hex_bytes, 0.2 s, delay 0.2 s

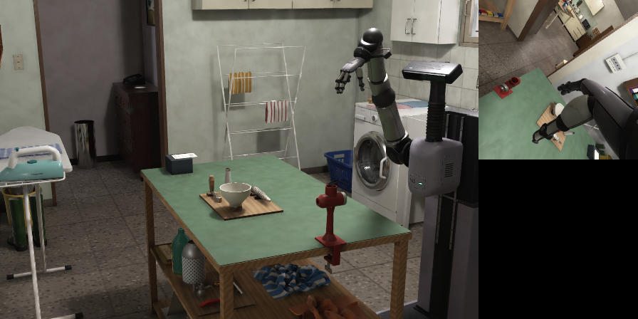R 395 281 2008, 0 100 0, -89 0 -45, 81, tips 13 -11 103, 20 89 104, 5 90 105, -9 34 56. Base. Camera 784, 0 26 97, 100 1 0

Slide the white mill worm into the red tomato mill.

6FC85B8717E07EE9A6000800800800800800800800800800800800800800800800
